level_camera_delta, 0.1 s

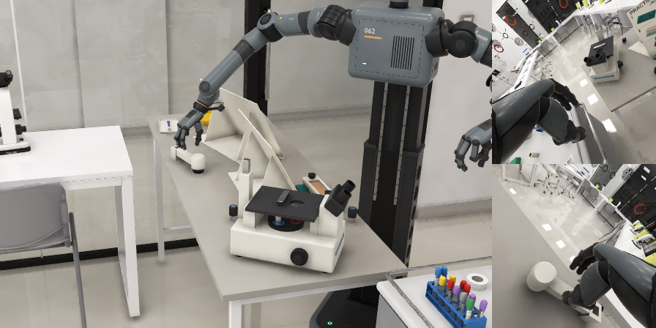R -205 958 2444, 0 100 -1, -82 0 -57, 46, tips 16 16 123, 26 78 125, 6 78 125, -13 40 67. L 639 707 1691, -1 100 1, 94 1 34, 45, tips 17 -16 123, 26 -78 125, 6 -78 124, -13 -40 67. Base. Camera 1059, 1 39 92, 100 -2 0

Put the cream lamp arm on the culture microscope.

R501503500500500500499t500500500i500500500m500500500r500500500 L499501499500500500501t500500500i500500500m500500500r500500500 B500500500
